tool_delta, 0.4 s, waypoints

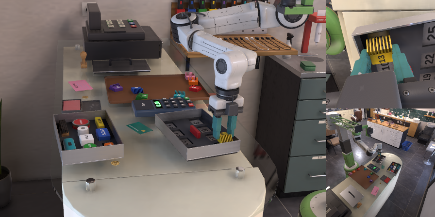R 206 604 1262, 0 100 0, -93 0 -37, 39. Base. Camera 1660, 1 38 92, 100 -3 0

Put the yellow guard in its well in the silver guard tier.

R501500524500500500496 B500500500
